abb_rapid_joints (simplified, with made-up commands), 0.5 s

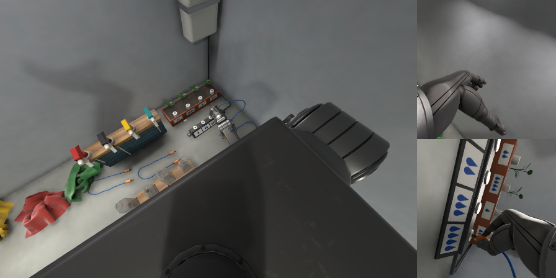R joints -3 2 15 73 -17 -1 -50, 498 -370 69, 48 -73 -48, 84 54 4, 2, tips 15 27 104, 13 47 106, 5 38 53, -9 36 47, -19 35 42. L joints 47 95 -6 143 61 -67 139, 434 282 710, 77 -56 -31, -60 -80 -3, 81, tips 13 10 103, 18 -89 104, 3 -89 105, -11 -90 102, -24 -88 86. Torso joints 916. Base. Head -34 66. Camera 101 -32 783, 34 -23 -91, -56 -83 0
T_ROB_R: MoveAbsJ [-3.4,1.7,14.9,72.8,-17.2,-1.2,-49.7], v10, fine, tool0;
T_ROB_R: g_MoveTo 2.4;
T_ROB_R: Set_thumb [15.1,27.3,104.3];
T_ROB_R: Set_index [13.5,46.7,105.6];
T_ROB_R: Set_middle [5.4,37.9,52.7];
T_ROB_R: Set_ring [-8.9,36.2,46.6];
T_ROB_R: Set_little [-18.7,34.9,42.4];
T_ROB_L: MoveAbsJ [47.0,95.1,-6.4,143.0,60.7,-67.0,138.9], v10, fine, tool0;
T_ROB_L: g_MoveTo 80.6;
T_ROB_L: Set_thumb [12.6,10.3,103.3];
T_ROB_L: Set_index [17.7,-89.0,104.3];
T_ROB_L: Set_middle [3.3,-89.5,105.3];
T_ROB_L: Set_ring [-10.6,-90.1,102.1];
T_ROB_L: Set_little [-23.7,-87.9,85.7];
Set_torso [916.2];
Set_base [0.0,0.0,0.0];
Set_head [-34.0,65.8];

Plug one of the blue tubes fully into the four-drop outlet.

T_ROB_R: MoveAbsJ [-2.6,1.7,15.5,70.3,-17.4,0.4,-49.8], v20, fine, tool0;
T_ROB_R: g_MoveTo 0.0;
T_ROB_R: Set_thumb [17.5,53.5,93.2];
T_ROB_R: Set_index [18.4,23.2,93.6];
T_ROB_R: Set_middle [5.4,37.9,52.8];
T_ROB_R: Set_ring [-9.0,36.3,46.3];
T_ROB_R: Set_little [-18.3,35.4,42.7];
T_ROB_L: MoveAbsJ [44.4,91.9,-2.8,142.9,60.3,-70.0,137.4], v30, fine, tool0;
Set_base [0.1,0.0,0.0];
